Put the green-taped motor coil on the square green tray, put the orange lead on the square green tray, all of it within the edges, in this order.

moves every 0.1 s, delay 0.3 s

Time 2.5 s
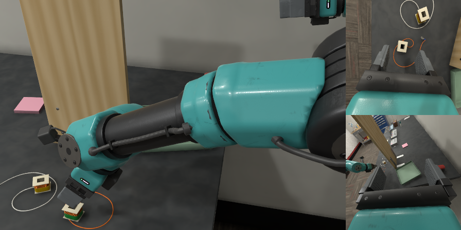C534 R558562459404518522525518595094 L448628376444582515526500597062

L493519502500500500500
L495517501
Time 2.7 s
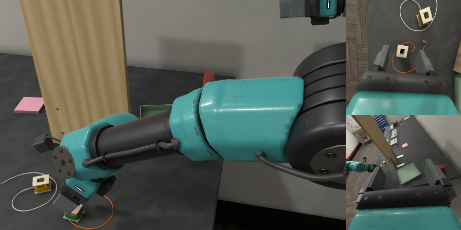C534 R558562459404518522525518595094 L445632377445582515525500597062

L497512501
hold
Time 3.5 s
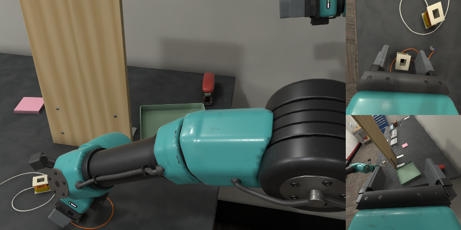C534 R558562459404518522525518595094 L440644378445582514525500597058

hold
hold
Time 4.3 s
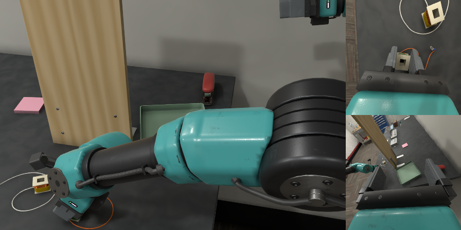C534 R558562458404518522525518595094 L441643379445582514526500597030

L543482518500504499500
L547492520500504499500
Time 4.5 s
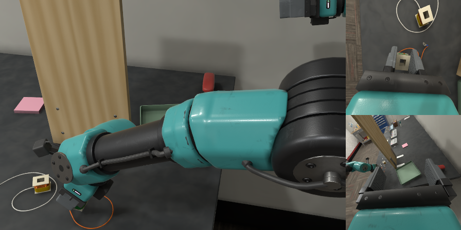C534 R558562458404518521525518595094 L444635380445582516527500596030

L548498521500503499500
L548501524500503499500
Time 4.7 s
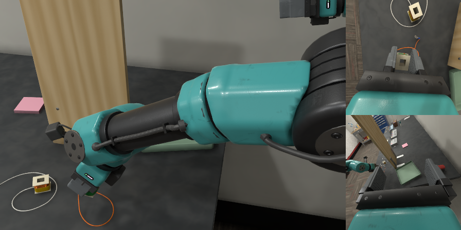C534 R558562459404518521525518595094 L451629383445582517529500596030

L546501527500503500500
L541502531500503500500
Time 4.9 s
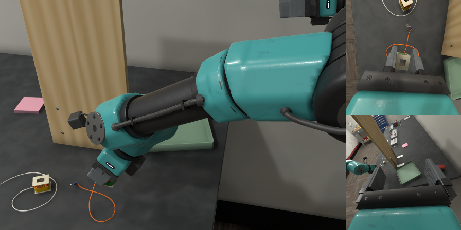C534 R558562458404518521525518595094 L461627388446582518532500595030

L538503536500503499500
L534504539500504499500
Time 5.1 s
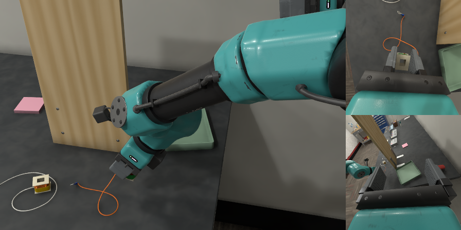C534 R558562459404518522525518595094 L472627393446582520534500594030

L531503543500504500500
L525504544500503500500
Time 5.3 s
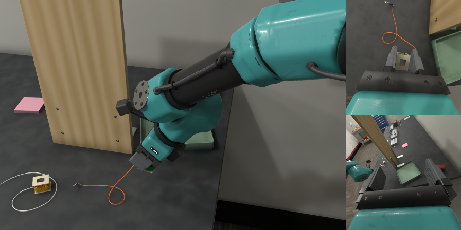C534 R558562459404518522525518595094 L480627400446582521536500593030

L523504548500503500500
L520505547500503500500
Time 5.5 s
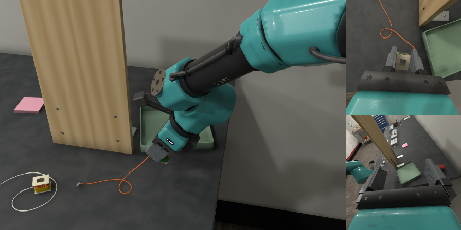C534 R558562459404518522525518595094 L488628408447582523539500592030

L520506547500503500500
L517513542500502500500
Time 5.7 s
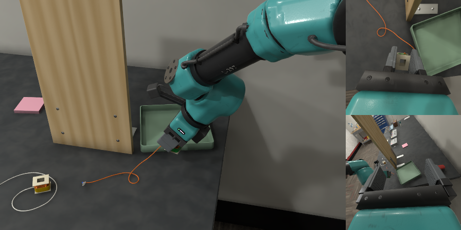C534 R558562459404518522525518595094 L494629418448582524541500591030

L515519536500502500500
L510524524
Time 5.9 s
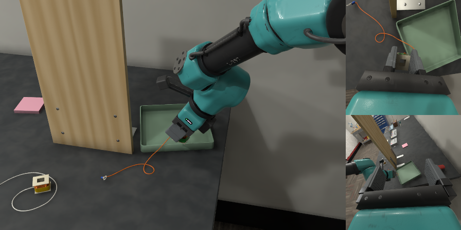C534 R558562459404518522525518595094 L498630428448582525543500590030

L506523512
L502519505
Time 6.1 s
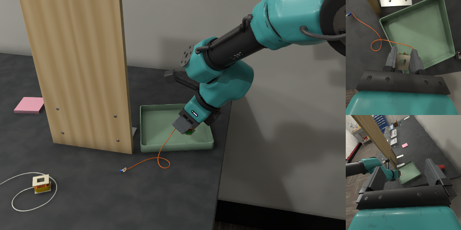C534 R558562459404518522525518595094 L502632438449582525545500589030

L501513502
L500507500
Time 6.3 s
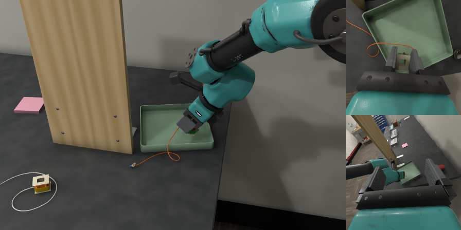C534 R558562459404518522525518595094 L504637444449582526546500589030

hold
hold
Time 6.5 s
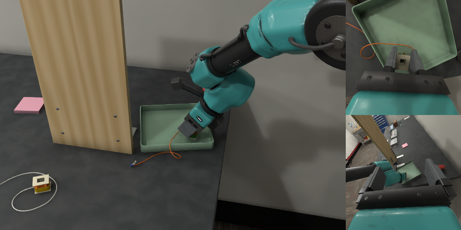C534 R558562459404518522525518595094 L504642445449582526546500589030

hold
hold
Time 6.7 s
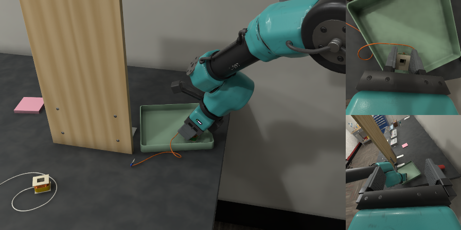C534 R558562459404518522525518595094 L504643445449582526546500589030

hold
hold
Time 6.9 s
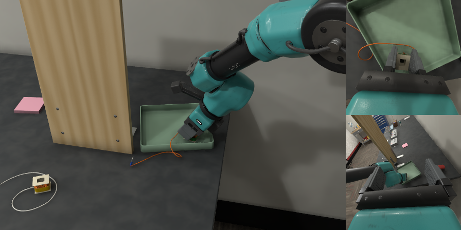C534 R558562459404518522525518595094 L504643445449582526546500589030

hold
hold
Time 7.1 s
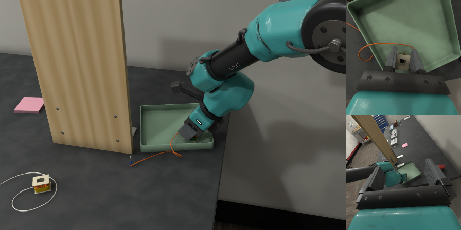C534 R558562459404518522525518595094 L504643445449582526546500589030

hold
hold
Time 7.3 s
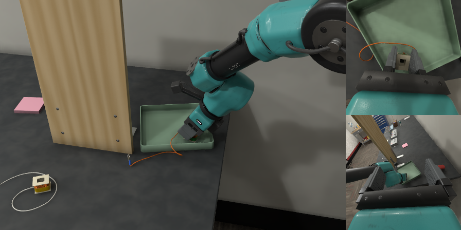C534 R558562459404518522525518595094 L504643445449582526546500589030

hold
hold
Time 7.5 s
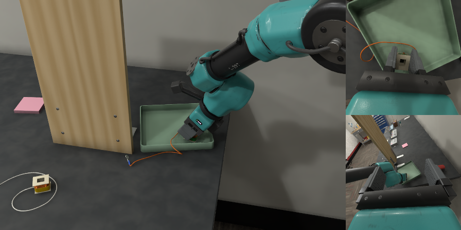C534 R558562459404518522525518595094 L504643445449582526546500589030

hold
hold
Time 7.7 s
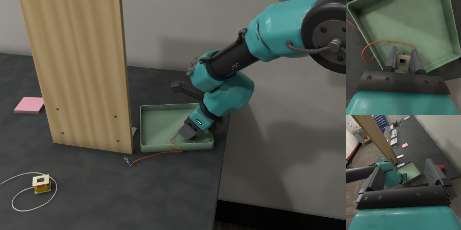C534 R558562459404518522525518595094 L504643445449582526546500589030

hold
hold
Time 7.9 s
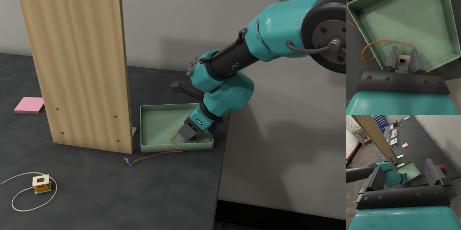C534 R558562459404518522525518595094 L504643445449582526546500589030

L500500500500500500514
hold
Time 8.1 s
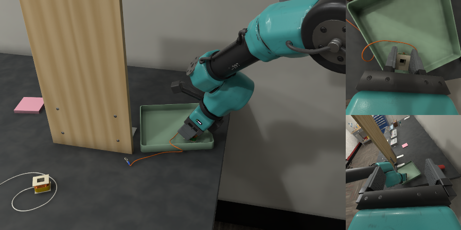C534 R558562459404518522525518595094 L504643445449582526546500589030

hold
hold
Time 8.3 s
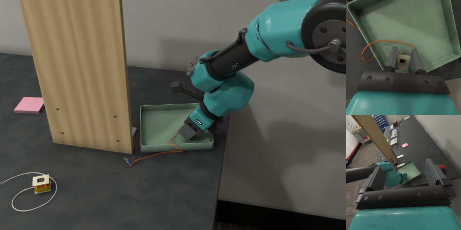C534 R558562459404518522525518595094 L504643445449582526546500589030

L501498500
L503488499
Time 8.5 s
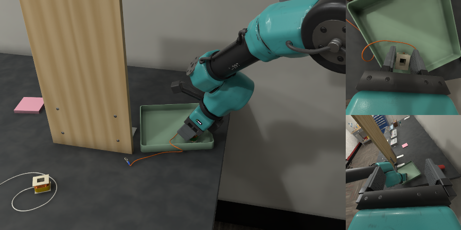C534 R558562459404518522525518595094 L504643445449582526546500589040

L504477496500500500495
L501473487500496500500
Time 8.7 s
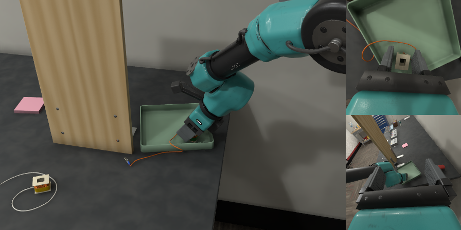C534 R558562459404518522525518595094 L504643445449582526546500589044

L496477478500492500489
L489487469500488501500
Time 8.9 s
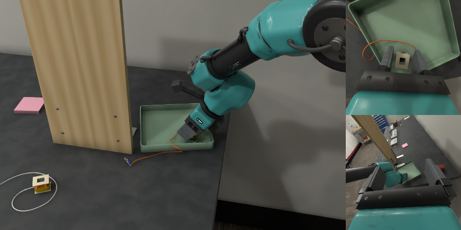C534 R558562459404518522525518595094 L505641445449582526546500589044

L482497463500485501491
L480503463500484501500
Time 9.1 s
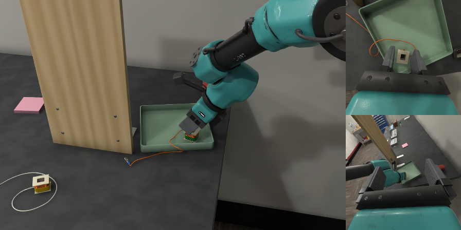C534 R558562459404518521525518595094 L505635443448582525544500590039

L481506467500485501500
L485511479500490500500
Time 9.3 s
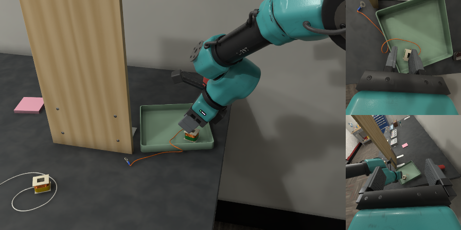C534 R558562459404518521525518595094 L504632438447582522539500592029

L489513490
L494509497
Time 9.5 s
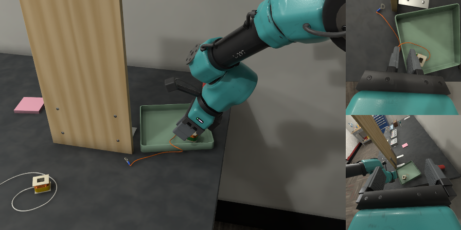C534 R558562458404518521525518595094 L499632428443581514524500597021

hold
hold
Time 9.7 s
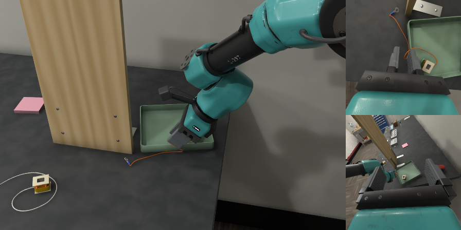C534 R558562458404518521525518595094 L496634422442581510516500599021

hold
L500500502500497500500
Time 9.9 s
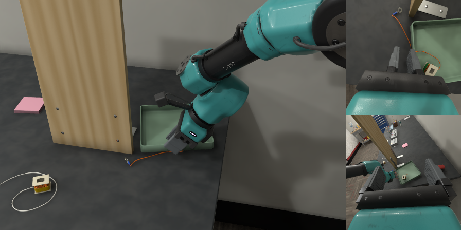C534 R558562459404518522525518595094 L494637422442581509516500599021

L501500504500494500500
L501500505500493501500
